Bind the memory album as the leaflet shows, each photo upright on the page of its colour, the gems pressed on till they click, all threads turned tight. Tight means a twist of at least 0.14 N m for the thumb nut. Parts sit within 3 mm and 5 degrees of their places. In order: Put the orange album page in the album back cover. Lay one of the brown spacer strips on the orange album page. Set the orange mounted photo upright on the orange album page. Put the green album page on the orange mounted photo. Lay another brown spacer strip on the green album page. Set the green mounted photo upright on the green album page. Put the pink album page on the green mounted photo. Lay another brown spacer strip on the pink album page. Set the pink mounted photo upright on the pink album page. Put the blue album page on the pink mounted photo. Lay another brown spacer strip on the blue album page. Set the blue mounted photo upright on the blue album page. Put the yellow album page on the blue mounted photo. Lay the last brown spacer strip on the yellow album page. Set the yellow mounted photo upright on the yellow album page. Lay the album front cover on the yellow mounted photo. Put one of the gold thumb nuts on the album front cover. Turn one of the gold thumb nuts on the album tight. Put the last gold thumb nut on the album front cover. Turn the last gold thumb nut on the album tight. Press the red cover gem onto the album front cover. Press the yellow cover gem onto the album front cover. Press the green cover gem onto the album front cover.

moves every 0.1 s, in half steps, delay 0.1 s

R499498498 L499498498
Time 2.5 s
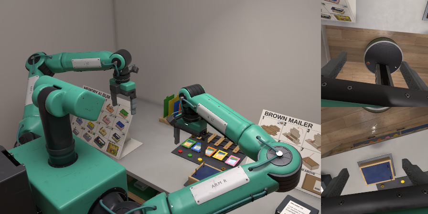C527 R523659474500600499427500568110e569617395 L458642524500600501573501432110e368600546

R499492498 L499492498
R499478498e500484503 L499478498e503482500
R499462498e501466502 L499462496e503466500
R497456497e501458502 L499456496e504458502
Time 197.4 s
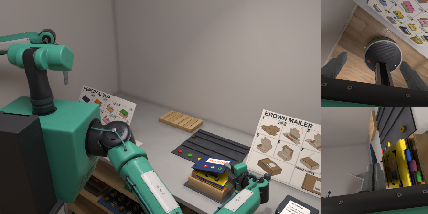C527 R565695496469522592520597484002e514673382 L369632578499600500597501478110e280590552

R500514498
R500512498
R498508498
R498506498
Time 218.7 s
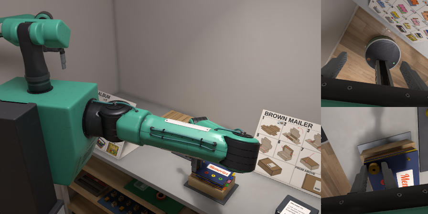C527 R535707504500600499560501580028e551622418 L369613578499600500597501478110e280571552

R498498498500484500484
R498496500500542500500
R498498500500588500500e501506504
R498498500500608498500
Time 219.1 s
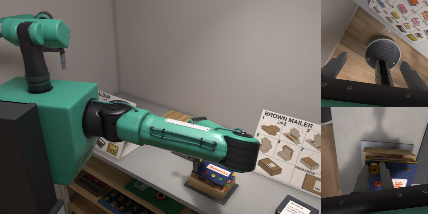C527 R535707504499600499546501589020e551622418 L369613578499600500597501478110e280571552

R500498500500612498500e500508500
R500498500502614498500
R500498500502612498500
R500498500502612498500e500502500
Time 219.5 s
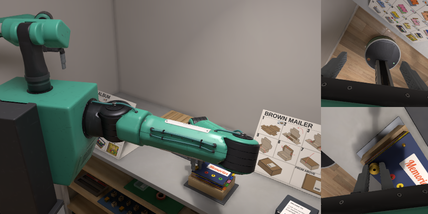C527 R535707504499600498596501527020e551623418 L369613578499600500597501478110e280571552

R500496500500612498500
R500496500500612498500e500508500
R500498500502612498500
R500498500502612498500
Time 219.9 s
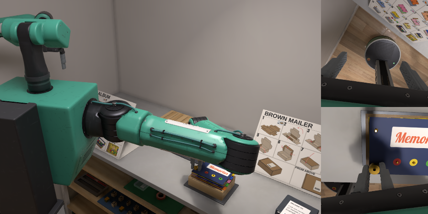C527 R535707504499600498585500448020e551624418 L369613578499600500597501478110e280571552

R502498500500614498500e500506502
R502496500500614498500
R502498500500612498500
R502498500500612498500e500506502
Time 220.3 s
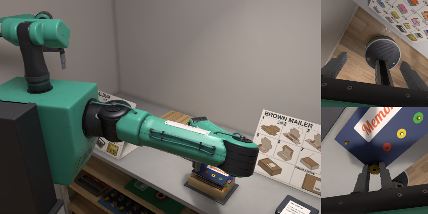C527 R535706504499600499519499402020e551625417 L369613578499600500597501478110e280571552

R500498500500612498500
R500498498500612498500
R500498498500604498500e500506500
R500498498500566498500
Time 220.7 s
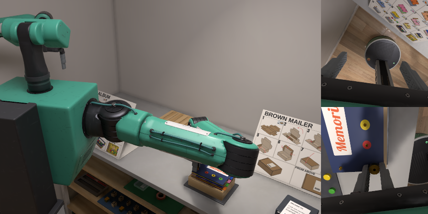C527 R535707504499600499441499419020e551626417 L369613578499600500597501478110e280571552

R500496498500518500510
R500496498500458500508
R498498498500412500500e503494506
R498498498500392500500
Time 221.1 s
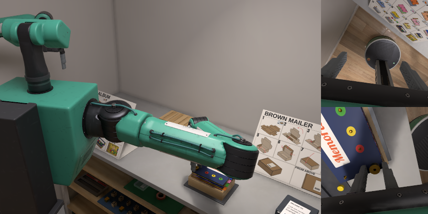C527 R535706504499600499429499430029e550626417 L369613578499600500597501478110e280571552

R498498498500388500500e503494504
R498498498500388500500
R498498500500388500500e503498506
R498498498500390500500
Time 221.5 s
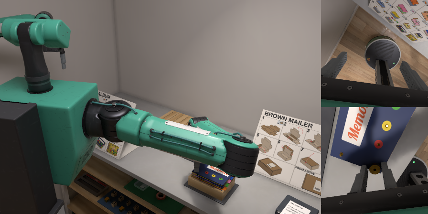C527 R535706504499600499502499400028e551625417 L369613578499600500597501477110e280571552

R500498500500390500500
R498498498500388500500e502496502
R498498498500388500500
R498498498500388500500
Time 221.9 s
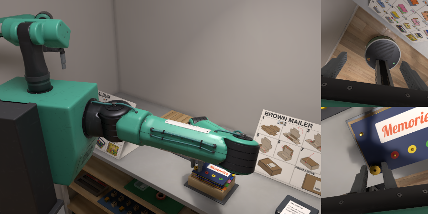C527 R535707504500600498575499434028e551624418 L369613578499600500597501478110e280571552

R498498498500388500500e501500504
R498498498500390502500
R500498498500390502500
R500498498500388500500
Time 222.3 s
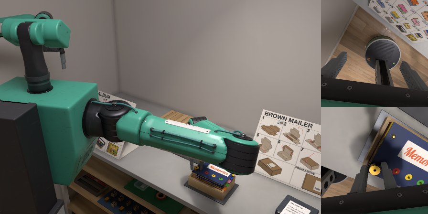C527 R535706504500600499599500510028e551623418 L369613578499600500597501477110e280571552

R498498498500388500500e501500504
R498498498500388500500
R498498498500396502500
R498498498500434500500
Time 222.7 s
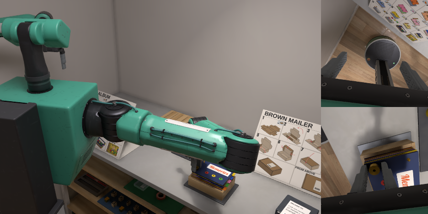C527 R535707504500600499560501580028e551622418 L369613578499600500597501478110e280571552

hold
hold
hold
hold
R499498496500508500484
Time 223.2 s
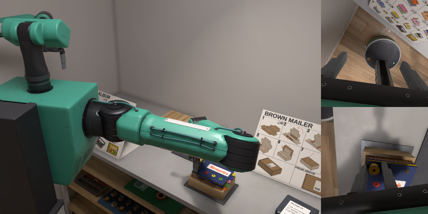C527 R535707504500600499534501594028e551622418 L369613578499600500597501478110e280571552

R499498496500546500500e499504496
R500498498500586500500
R500498498500608500500e500506498
R500498498502612500500
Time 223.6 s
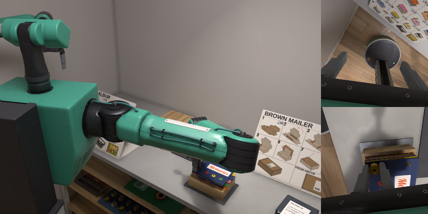C527 R535707504500600499562501578020e551622418 L369613578499600500597501478110e280571552

R500498498500612498500e500506500
R500498498500610498500
R500498498500610498500
R500498498500612498500e500506502
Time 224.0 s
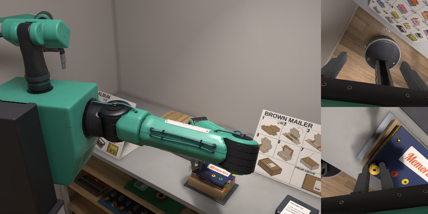C527 R535707504499600499600501507020e551623417 L369613578499600500597501478110e280571552

R500498498500612498500
R500498498500612498500
R500498498500610498500e500506502
R500496498500610498500
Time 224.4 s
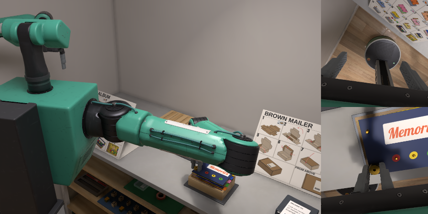C527 R535707504499600499572500431020e551624417 L369613578499600500597501478110e280571552

R500496498500612498500
R500498498500612498500e501504504
R500498498498612498500
R500498498500612498500e500508500
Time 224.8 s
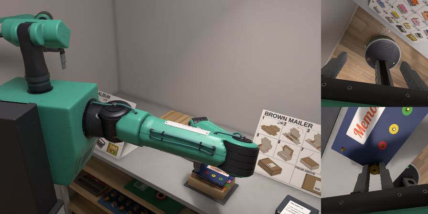C527 R535707504499600499499499400020e550625417 L369613578499600500597501477110e280571552

R500498498500612498500
R500496498500604498500
R500496498500566500500e500504500
R500498498500516500510
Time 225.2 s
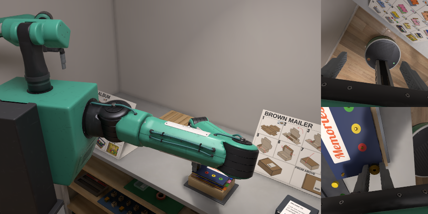C527 R535707504500600499427499432020e550626416 L369613578499600500597501478110e280571552

R500498498500458500508
R498498498500412500500e503494506
R498498498500392500500
R498498498500388500500e503494504
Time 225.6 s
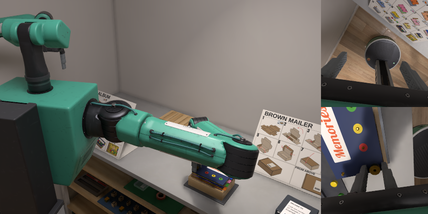C527 R535707504499600499443499418028e550626416 L369613578499600500597501478110e280571552

R498498498500388500500
R498498500500388500500e503498504
R498498498500388500500
R498496498500390500500
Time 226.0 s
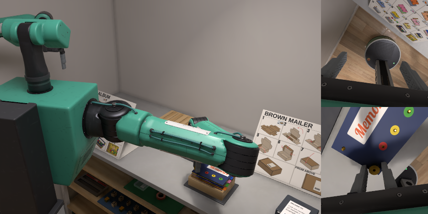C527 R535707504500600499523499403028e551625417 L369613578499600500597501478110e280571552

R498498498500390500500e502494502
R498498500500388500500
R498498500500388500500e503496504
R498498498500388500500
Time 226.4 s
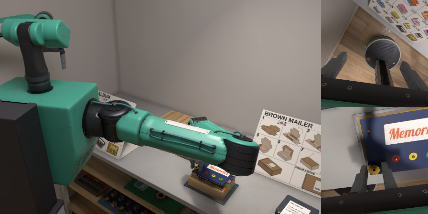C527 R535707504500600499587499450028e551624417 L369613578499600500597501478110e280571552

R498498498500388502500e501500504
R498498498500388502500
R500498498500390500500
R498498498500390500500e503494504
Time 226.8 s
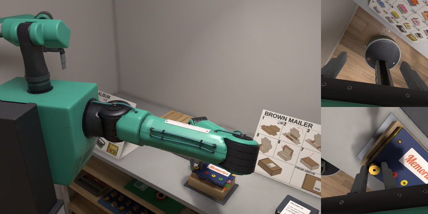C527 R535706504499600499595501531028e551623418 L369613578499600500597501478110e280571552

R498498498500388500500
R498498498500396500500e500502502
R498498498500434500500
R498496498500484500484
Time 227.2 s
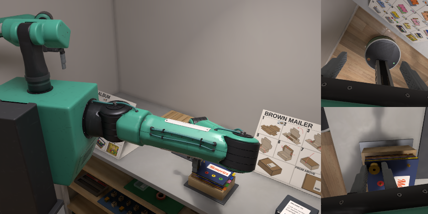C527 R535707504500600499544501590028e551622418 L369613578499600500597501478110e280571552

R498498498500542500500
R498498498500588500500
R500498498500608500500e500502502
R500498498500612500500
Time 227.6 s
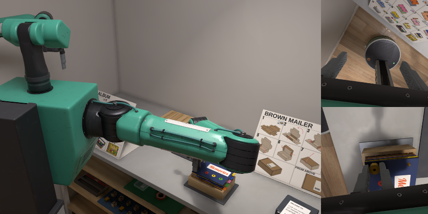C527 R535707504500600499563501578020e551622418 L369613578499600500597501478110e280571552

R500498498500612498500e500506502
R500498498500612498500
R500498498500610498500e500508500
R500498498500610498500
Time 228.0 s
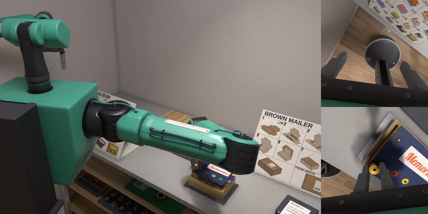C527 R535707504499600499600501507020e551623418 L369613578499600500597501478110e280571552

R500498498500612498500
R500498498500612498500e501504504
R500498498500612498500
R500498498500612498500
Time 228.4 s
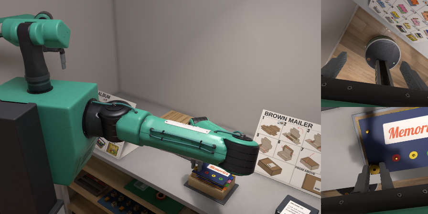C527 R535707504499600499573500431020e551624417 L369613578499600500597501478110e280571552

R500498498500612498500e500506500
R500498498500610498500
R500498498500612498500e500506502
R500498498500612498500
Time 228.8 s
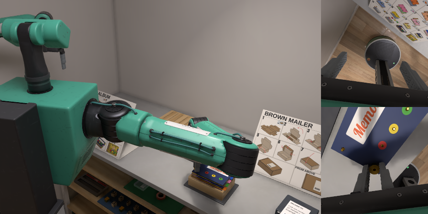C527 R535707504499600499499499400020e550625417 L369613578499600500597501478110e280571552

R500498498498610498500e503504504
R500498498498602498500
R500496498500566500500
R500498498500518500510
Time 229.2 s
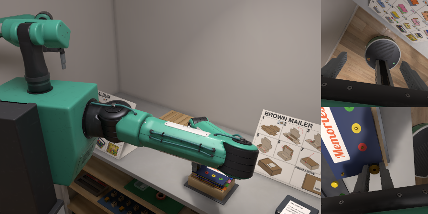C527 R535707504500600499427499432020e550626417 L369613578499600500597501478110e280571552

R500498498500458500508e501502506
R500498498500412500500
R498498498500392500500
R498498498500388500500e503494504
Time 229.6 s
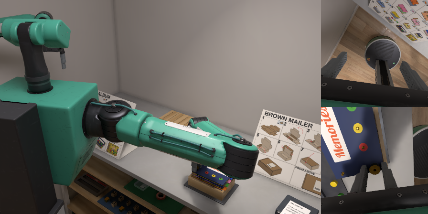C527 R536707504499600499443499418028e550626417 L369613578499600500597501477110e280571552

R498498498500388500500
R498498498500388500500e502496502
R498498498500388500500
R498496500500388500500e502496502
